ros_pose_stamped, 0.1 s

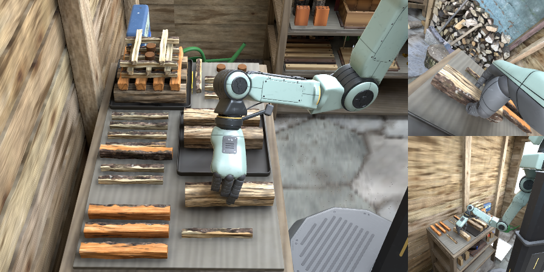R 283 458 64, 7 5 -100, -59 81 0, 28, tips 19 20 148, 20 83 150, 8 53 85, -13 49 75. Base. Camera -137 1154 1015, 42 -59 -69, -81 -59 1
pose: {position: {x: 0.2831, y: 0.4579, z: 0.0644}, orientation: {x: -0.308, y: 0.951, z: 0.015, w: 0.041}}
gripper: {position: 0.0285}
thumb: {thumb_x: 0.0195, thumb_y: 0.0204, thumb_z: 0.1484}
index: {index_x: 0.0199, index_y: 0.0832, index_z: 0.1496}
middle: {middle_x: 0.0083, middle_y: 0.0527, middle_z: 0.0848}
ring: {ring_x: -0.0133, ring_y: 0.0487, ring_z: 0.0754}
base: {forward: 0.0000, left: 0.0000, turn_left: 0.000}

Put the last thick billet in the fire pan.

pose: {position: {x: 0.2957, y: 0.4424, z: 0.0962}, orientation: {x: -0.307, y: 0.951, z: 0.015, w: 0.042}}
gripper: {position: 0.0135}
thumb: {thumb_x: 0.0218, thumb_y: 0.0468, thumb_z: 0.1434}
index: {index_x: 0.0243, index_y: 0.0583, index_z: 0.1426}
middle: {middle_x: 0.0083, middle_y: 0.0527, middle_z: 0.0816}
ring: {ring_x: -0.0133, ring_y: 0.0487, ring_z: 0.0730}
